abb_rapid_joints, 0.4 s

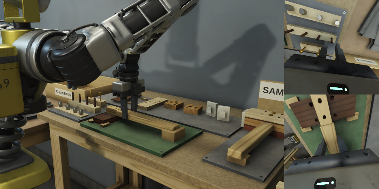R joints 122 20 -129 119 108 -54 172, 349 -78 908, 0 1 -100, 100 0 0, 35. L joints 110 69 -108 123 -84 87 -127, 358 275 954, 0 0 -100, 0 100 0, 24. Torso joints 388. Base. Camera -303 -725 1220, 72 65 -26, 67 -75 -1
T_ROB_R: MoveAbsJ [121.9,20.2,-129.4,118.7,107.7,-53.7,172.1], vmax, fine, tool0;
T_ROB_R: g_MoveTo 35.2;
T_ROB_L: MoveAbsJ [109.5,68.9,-107.8,123.2,-83.9,86.7,-126.8], vmax, fine, tool0;
T_ROB_L: g_MoveTo 24.2;
Set_torso [387.9];
Set_base [0.0,0.0,0.0];

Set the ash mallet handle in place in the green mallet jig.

T_ROB_R: MoveAbsJ [121.7,19.9,-129.6,118.6,107.4,-53.6,172.4], vmax, fine, tool0;
T_ROB_R: g_MoveTo 48.2;
Set_base [-0.1,0.0,0.0];
